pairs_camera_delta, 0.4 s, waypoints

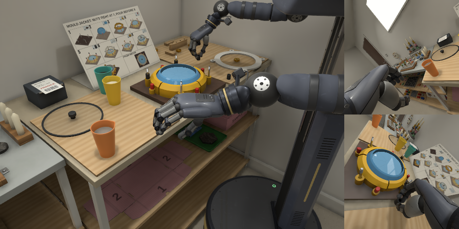R 126 -281 1294, 0 82 57, -95 18 -26, 8, tips 15 37 124, 24 62 126, 6 58 125, -10 41 57, -21 41 51. L -1 35 652, -50 71 50, 87 42 26, 44, tips 15 -18 124, 21 -76 125, 4 -77 125, -12 -77 121, -27 -78 109. Base. Camera 1396, -1 -83 -56

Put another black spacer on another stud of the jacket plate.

R: position x=+20 y=+20 z=-87 rotation rx=-0.4 ry=-7.3 rz=-5.1 grip=-8 thumb thumb_x=+1 thumb_y=+11 thumb_z=-3 index index_x=-2 index_y=-9 index_z=-3 middle middle_x=+0 middle_y=-4 middle_z=-2 ring ring_x=+0 ring_y=+2 ring_z=-1 little little_x=+0 little_y=+0 little_z=+0 | L: position x=+0 y=+0 z=+0 grip=+1 thumb thumb_x=+0 thumb_y=+0 thumb_z=+0 index index_x=+0 index_y=+0 index_z=+0 middle middle_x=+0 middle_y=+0 middle_z=+0 ring ring_x=+0 ring_y=+0 ring_z=+0 little little_x=+0 little_y=+0 little_z=+0 | base forward=+0 left=+0 turn_left=+0.0
